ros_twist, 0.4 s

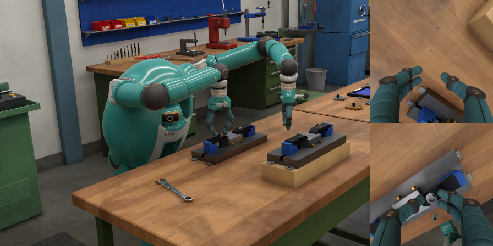R 428 -38 93, 0 -1 -100, -50 -86 1, 24, tips 0 -21 145, 12 20 147, -12 20 146. L 560 235 80, 0 0 -100, 59 -81 0, 36, tips 0 27 146, 12 -26 147, -12 -26 147. Base. Camera 1601 -1388 665, -68 67 -28, 71 70 -5

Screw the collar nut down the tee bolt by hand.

right_twist: {linear: {x: -0.002, y: 0.002, z: 0.000}, angular: {x: 0.00, y: 0.00, z: -0.12}}
right_gripper: {position: 0.008}
right_thumb: {thumb_x: 0.000, thumb_y: 0.003, thumb_z: 0.000}
right_index: {index_x: 0.000, index_y: -0.010, index_z: 0.000}
right_middle: {middle_x: 0.000, middle_y: -0.010, middle_z: 0.000}
left_twist: {linear: {x: 0.000, y: 0.000, z: 0.000}, angular: {x: 0.00, y: 0.00, z: 0.00}}
left_gripper: {position: 0.036}
left_thumb: {thumb_x: 0.000, thumb_y: 0.000, thumb_z: 0.000}
left_index: {index_x: 0.000, index_y: 0.000, index_z: 0.000}
left_middle: {middle_x: 0.000, middle_y: 0.000, middle_z: 0.000}
cmd_vel: {linear: {x: 0.000, y: 0.000}, angular: {z: 0.000}}
